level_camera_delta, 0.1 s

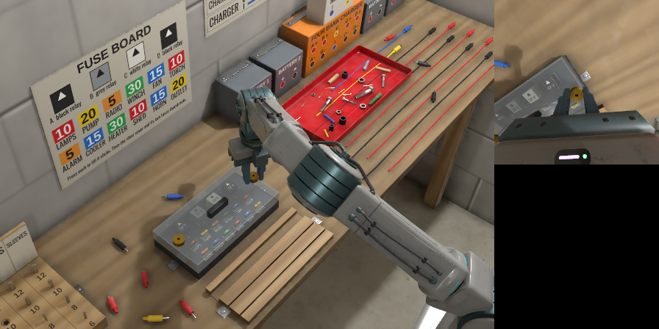R 27 1077 996, -1 100 0, 93 1 37, 24. Base. Camera 1150, 1 72 69, 100 -1 0

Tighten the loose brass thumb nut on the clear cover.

R499503499499510500476 B500500500
